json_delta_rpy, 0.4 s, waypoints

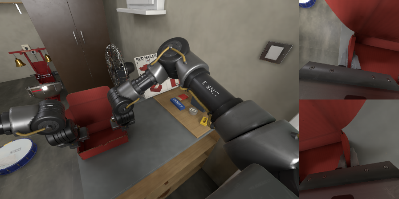R 585 -97 887, 47 0 -88, -2 -100 -1, 9. L 587 113 893, 47 0 -88, -2 -100 -1, 9. Base. Camera 130 -38 1417, 70 -35 -62, -44 -90 0

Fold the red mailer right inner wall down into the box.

{"right": {"position": {"x": -0.2, "y": -1.0, "z": 1.6}, "rotation": {"roll": -0.2, "pitch": 0.1, "yaw": -0.9}, "grip": 0.04}, "left": {"position": {"x": -2.4, "y": 0.4, "z": -3.2}, "rotation": {"roll": -0.3, "pitch": 0.4, "yaw": -0.8}, "grip": 0.04}, "base": {"forward": 0.5, "left": 0.0, "turn_left": -0.1}}
